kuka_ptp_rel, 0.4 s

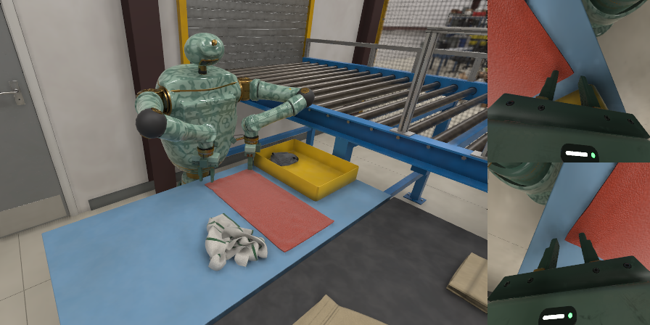R joints 108 26 -122 141 -132 79 -39, 285 -112 31, 0 0 -100, 72 69 0, 39. L joints 102 33 -118 140 -136 87 -51, 297 129 29, 1 1 -100, -70 72 1, 39. Torso joints 263. Base. Camera 1185 -648 655, -68 57 -46, 63 78 3

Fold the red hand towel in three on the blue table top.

R: PTP_REL {A1 -1.53, A2 -0.23, A3 -1.37, A4 -1.54, A5 -1.73, A6 -0.88, A7 -0.11}
L: PTP_REL {A1 -1.90, A2 -1.75, A3 -0.77, A4 -1.23, A5 -1.98, A6 -0.33, A7 1.43}
